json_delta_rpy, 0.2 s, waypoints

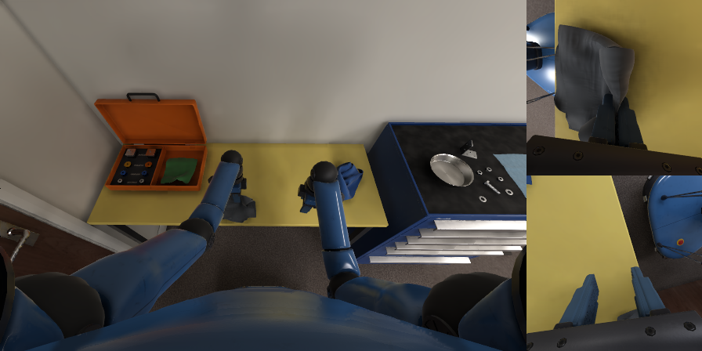R 462 -160 117, 2 10 -99, -99 17 0, 46. L 528 113 32, -20 0 -98, 98 -1 -20, 7. Base. Head 0 57. Camera 100 0 887, 54 0 -84, 0 -100 0

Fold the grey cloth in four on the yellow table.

{"right": {"position": {"x": 0.3, "y": 0.0, "z": 0.2}}, "left": {"position": {"x": 16.5, "y": 0.0, "z": -1.4}, "rotation": {"roll": 0.0, "pitch": 1.5, "yaw": 0.0}, "grip": 0.07}, "base": {"forward": 0.1, "left": 0.0, "turn_left": 0.0}}
